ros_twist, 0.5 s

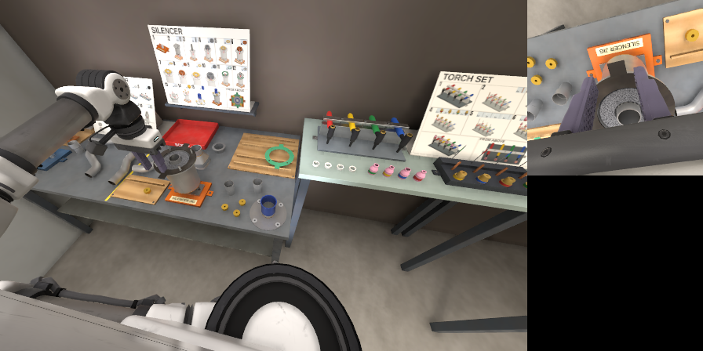R 547 402 230, -1 0 -100, 0 100 0, 40. Base. Head 11 49. Camera 247 15 610, 65 13 -75, 20 -98 0

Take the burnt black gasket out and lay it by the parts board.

twist: {linear: {x: 0.002, y: 0.002, z: -0.066}, angular: {x: 0.00, y: 0.00, z: 0.02}}
gripper: {position: 0.040}
cmd_vel: {linear: {x: 0.000, y: 0.000}, angular: {z: 0.000}}
head: {pan: 0.00, tilt: 0.00}
